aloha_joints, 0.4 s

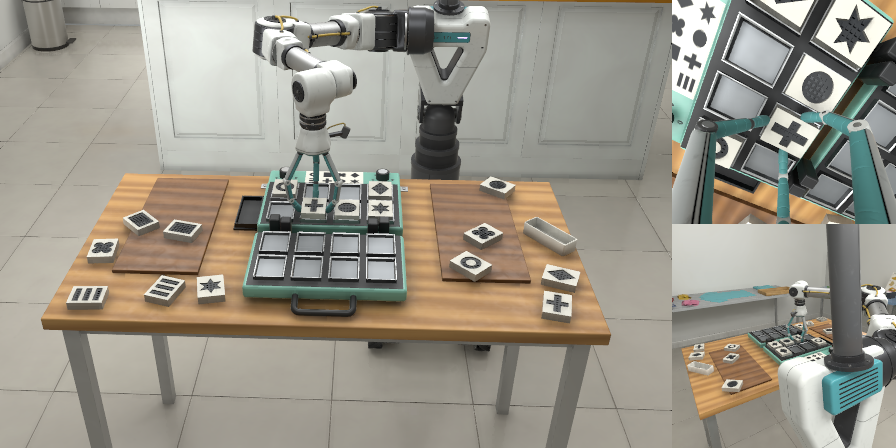R joints 116 49 -101 86 99 -90 36, 700 -352 61, 1 0 -100, 100 -2 1, 57, tips 0 -31 198, 32 17 199, -32 17 199. Torso joints 200. Base. Camera 2240 -231 976, -85 -4 -53, -5 100 0
[2.024, 0.862, -1.770, 1.495, 1.726, -1.569, 0.633, 0.32, 0.000, -0.031, 0.198, 0.032, 0.017, 0.199, -0.032, 0.017, 0.199, 0.200, 0.000, 0.000, 0.000]

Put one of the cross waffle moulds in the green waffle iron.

[2.024, 0.860, -1.769, 1.492, 1.726, -1.569, 0.631, 0.37, 0.000, -0.036, 0.198, 0.036, 0.020, 0.199, -0.037, 0.020, 0.199, 0.200, 0.000, 0.000, 0.000]
